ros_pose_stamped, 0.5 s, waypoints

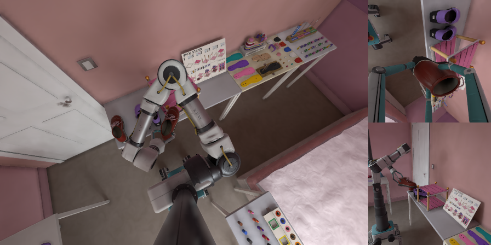R 302 -36 319, 47 -41 -78, 60 -50 62, 69, tips 0 -51 198, 30 15 199, -35 17 199. Base. Camera 33 -28 1167, 32 -16 -93, -44 -90 0
pose: {position: {x: 0.3022, y: -0.0361, z: 0.3185}, orientation: {x: 0.855, y: 0.400, z: 0.133, w: 0.301}}
gripper: {position: 0.0694}
thumb: {thumb_x: 0.0000, thumb_y: -0.0514, thumb_z: 0.1982}
index: {index_x: 0.0297, index_y: 0.0149, index_z: 0.1986}
middle: {middle_x: -0.0349, middle_y: 0.0166, middle_z: 0.1992}
base: {forward: 0.0000, left: 0.0000, turn_left: 0.000}

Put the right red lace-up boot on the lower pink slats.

pose: {position: {x: 0.3018, y: -0.0356, z: 0.2500}, orientation: {x: 0.853, y: 0.399, z: 0.135, w: 0.307}}
gripper: {position: 0.0547}
thumb: {thumb_x: -0.0010, thumb_y: -0.0274, thumb_z: 0.1962}
index: {index_x: -0.0103, index_y: 0.0009, index_z: 0.1846}
middle: {middle_x: 0.0101, middle_y: -0.0003, middle_z: 0.1832}
base: {forward: 0.0001, left: -0.0001, turn_left: 0.000}
